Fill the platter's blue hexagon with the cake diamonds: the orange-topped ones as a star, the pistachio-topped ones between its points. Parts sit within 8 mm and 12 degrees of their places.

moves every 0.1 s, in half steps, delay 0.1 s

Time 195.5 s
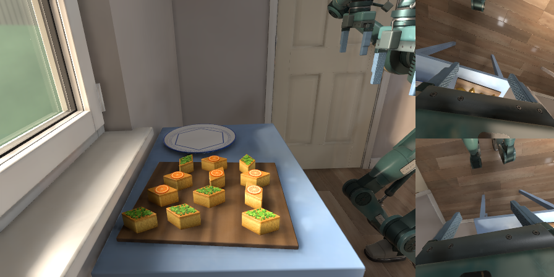C524 R626529488500600500507500400110e644486559 L603540394500600500508500400110e664497353

hold
B501501497
B505503490
B511507480
B517510470
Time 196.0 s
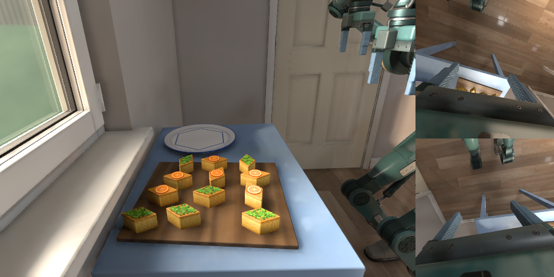C524 R625529489500600500505500400110e644486559 L600539395500600500506500400110e662497353

B522513461
B527515452
B531517444
B534519437
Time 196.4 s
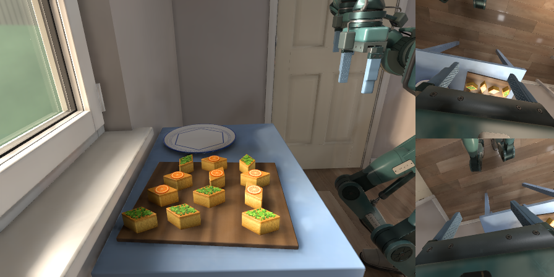C524 R618529493500600500492500400110e646486560 L582540404500600500493500400110e640497353

B537521432
B540522428
B543523424
B544524421
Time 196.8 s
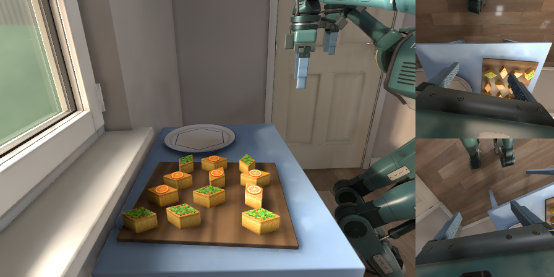C524 R609529502500600500471500404110e651486562 L554540423500600500472500404110e602497361

B544524421
B543523422
B542523424
B541522427
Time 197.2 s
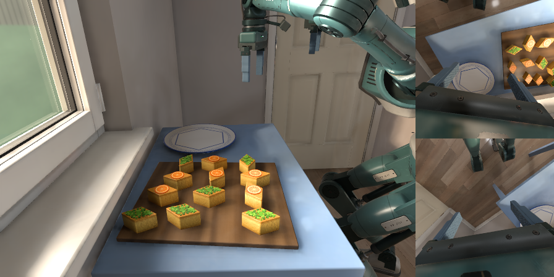C524 R602529515500600500449500414110e657486563 L529540451500600500449500414110e561497380

B538521432
B535519437
B531517443
B527515450
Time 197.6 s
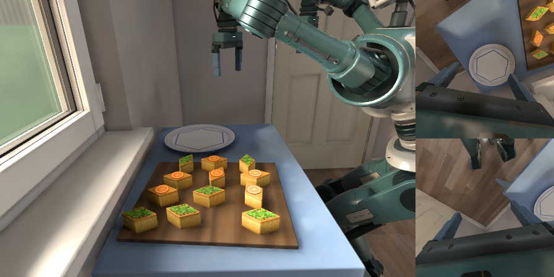C524 R598529527500600500432500426110e662487563 L514540479500600499433500426110e529497404

B522513459
B517511469
B511507478
B506504488
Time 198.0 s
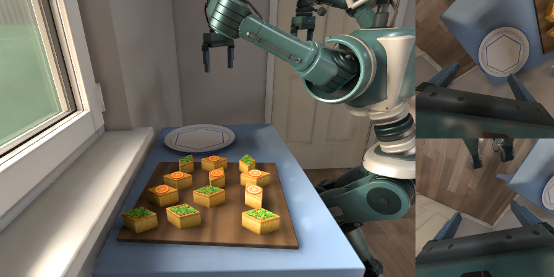C524 R597529534500600500424500435110e665487562 L508540497500600499425500434110e512497422

hold
hold
hold
hold
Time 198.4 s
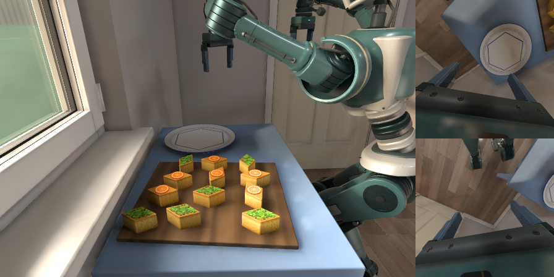C524 R597529535500600500423500436110e665486562 L507540498500600500424500435110e510497425

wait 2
E506503
E527511
E559525
E592539
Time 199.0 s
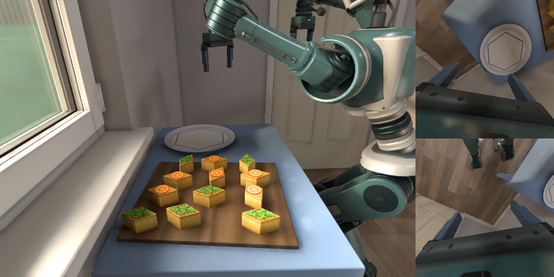C524 R597529535500600500423500436110e665486562 L507540498500600500424500435110e510497425

E618550
E630555
E627553
E608545
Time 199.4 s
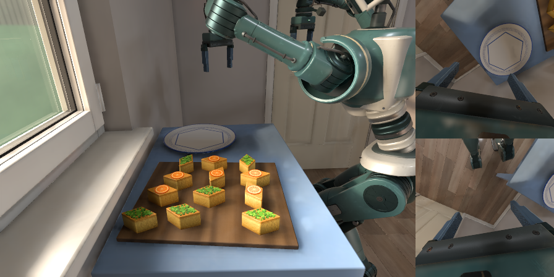C524 R597529535500600500423500436110e665486562 L507540498500600500424500435110e510497425

E577532
hold
hold
hold
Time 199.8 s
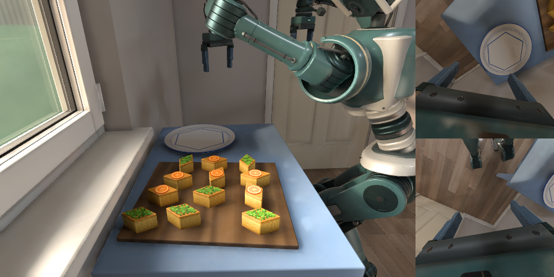C524 R597529535500600500423500436110e665486562 L507540498500600500424500435110e510497425

hold
hold
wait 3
L498504498500500498500
L497512492502502496500
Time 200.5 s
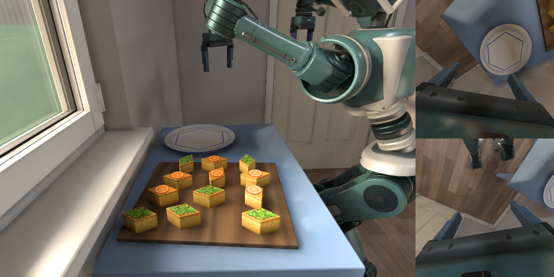C524 R597529535500600500423500436110e665486562 L507540498500600500424500435110e510497425

L494520485503502492500e486530480
L490526479505502491500e483540474
L487534472506502487500e484544464
L486540464506500487500e485552456
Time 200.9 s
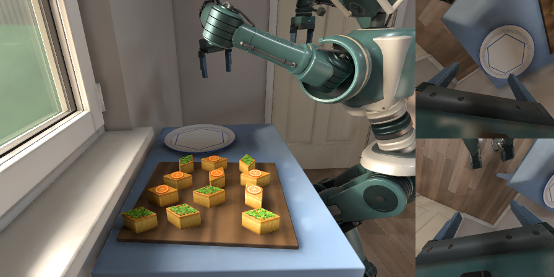C524 R597529535500600500423500436110e665487562 L506545495506600503423507437110e508502421

L485546454508498487500e486562446
L482548446510498485500e492570435
L479550435510496487500e503564424
L479550425509492489500e514560417
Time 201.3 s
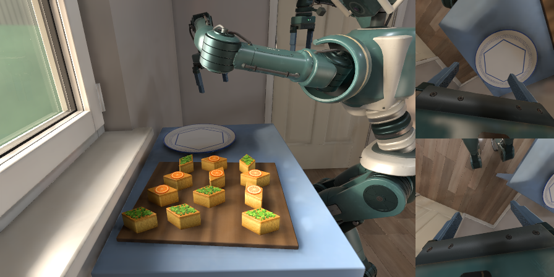C524 R597529535500600500423500436110e665486562 L502555484517598509425519436110e505515409

L480548417507490493500e522560416
L479546407504490496500e533554411
L482540399504488500500
L484534395502486502500
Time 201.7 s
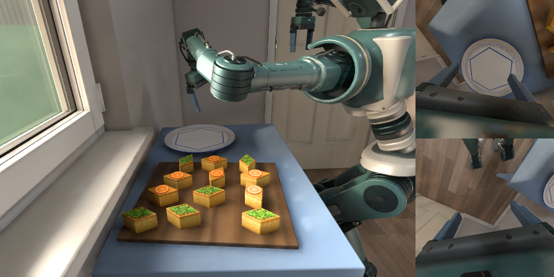C524 R597529535500600500423500436110e665487562 L498565465520597516431526432110e510528390

Re500498500 L488528392497484506500e560514418
L493520390493486507500e565502425
Re500500500 L496512393489488511500e566490433
L499504401488488513500e567480443
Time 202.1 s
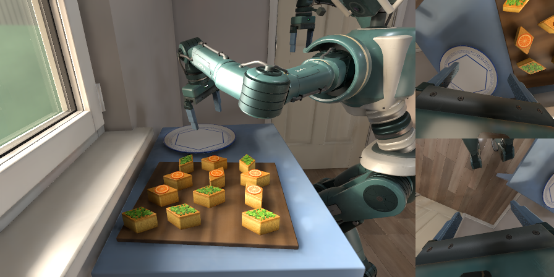C524 R597529535500600500423500436110e665486562 L496570441514598516438521424110e524532371

L503498410487488511500e562478453
L503492420487492511500e555474464
L506490432487494511500e547472473
L507490444487494509500e538472482
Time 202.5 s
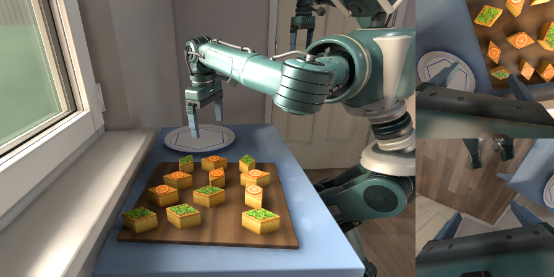C524 R597529535500600500423500436110e665486562 L496570421504600507442508419110e538527360

L505490460489496505500e528480487
L503492474494498503500e517486494
Le508492497
L500500496
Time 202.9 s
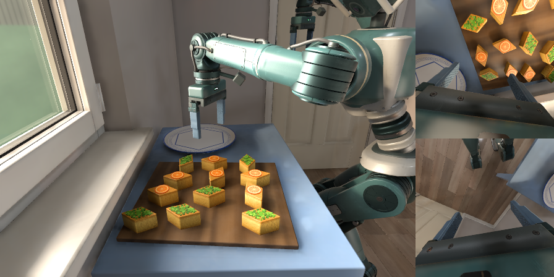C524 R597529535500600500423500436110e665486562 L497568414500600500444500417110e545522356

hold
hold
hold
L502512502498500500460
L504524504498500500460
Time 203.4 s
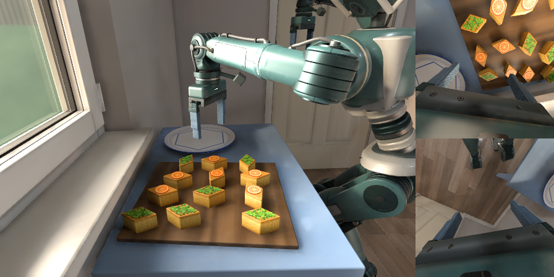C524 R597529535500600500423500436110e665486562 L497568413500600500444500417110e545522356

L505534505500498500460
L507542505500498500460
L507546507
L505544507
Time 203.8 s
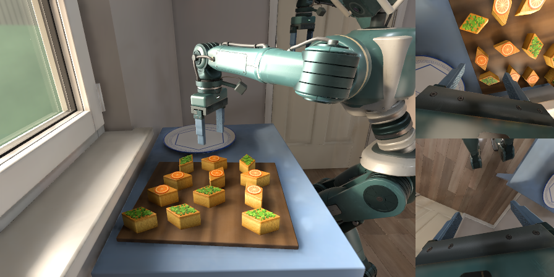C524 R597529535500600500423500436110e665486562 L499575414500600499445500416081e545522356

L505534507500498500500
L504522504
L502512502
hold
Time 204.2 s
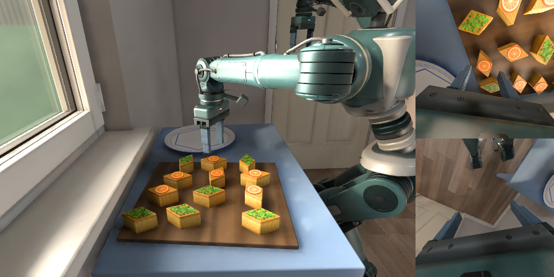C524 R597529535500600500423500436110e665486562 L500582416500600499446500416059e545521357

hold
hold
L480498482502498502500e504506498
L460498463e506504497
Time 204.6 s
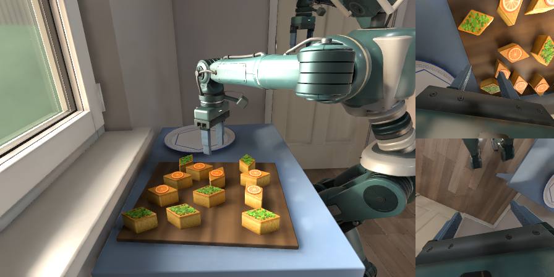C524 R597529535500600500423500436110e665486562 L500583416500600499446500416059e545521357

L455500456502496500500e502506498
L458500461e500500500
L475498477500498500500e498500502
hold
